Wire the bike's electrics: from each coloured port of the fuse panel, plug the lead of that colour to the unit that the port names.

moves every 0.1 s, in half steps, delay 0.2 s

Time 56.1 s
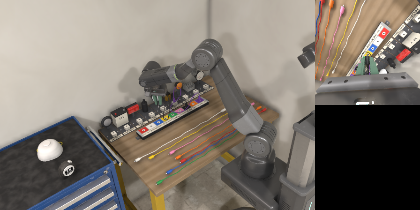C536 R472750599506597522404500526013e529650532

R460544584532478495500
R467562579534476497500
R476576568533476498500
R483586556531478500500
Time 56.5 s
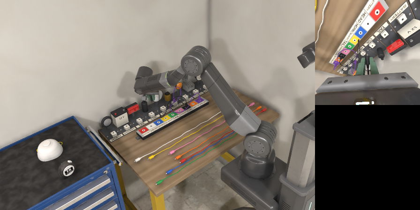C536 R463759618505589546401501510013e519661539

R490586538530480501500
R497576523524480502500
R500560513517484501500
R502544507512490502500
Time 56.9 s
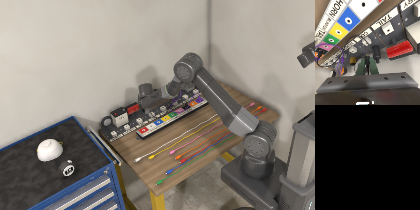C536 R460777627497577564400501495013e513671546

R502526504
R503514503
hold
hold
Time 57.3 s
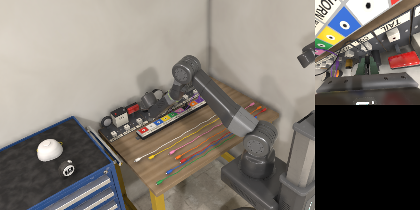C536 R460783628494573568400500491013e512675549

R503498500
hold
R503500500
R503506500
R502514501
R502514501
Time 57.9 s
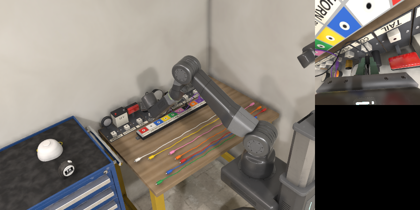C536 R460784629494573568400500491013e512675550

R503514500
R501516498
R501520498
R501522498
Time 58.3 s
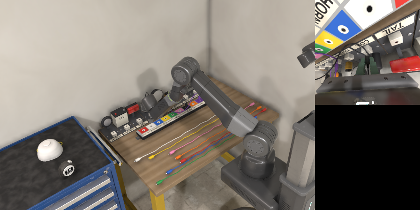C536 R460788629494573568400500491013e511678551

R503526500
R503524500
R503522500
R503514500
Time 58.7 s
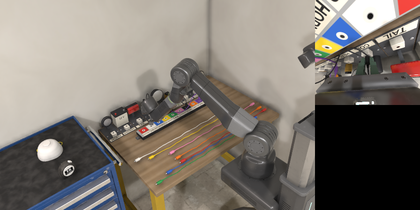C536 R460790629494572569400500491013e510680552

R503506500
R503504500
hold
hold
